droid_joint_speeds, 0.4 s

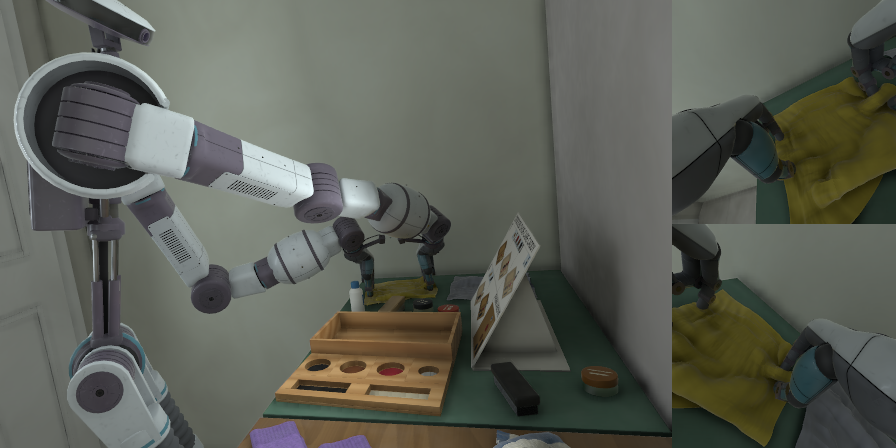R joints 78 -17 -123 5 149 -43 -61, 856 193 20, 2 0 -100, 45 89 0, 7, tips 22 36 152, 24 74 152, 9 54 91. L joints 26 13 -15 95 -17 -94 70, 685 286 21, 5 -3 -100, -51 -86 0, 25, tips 21 -30 154, 22 -96 155, 9 -54 93. Torso joints 560. Base. Camera 72 -1059 475, 36 92 -15, 92 -38 -13

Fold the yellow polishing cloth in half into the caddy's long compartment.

[0.00, 0.01, 0.00, 0.02, 0.00, 0.01, 0.01, 1.00, -0.001, -0.007, 0.004, -0.002, 0.009, 0.007, 0.000, 0.001, -0.012, 0.00, 0.00, 0.00, 0.00, 0.00, 0.00, 0.00, 0.94, -0.001, -0.012, -0.001, 0.000, 0.000, 0.000, 0.000, 0.000, 0.000, 0.001, 0.000, 0.000, 0.000]
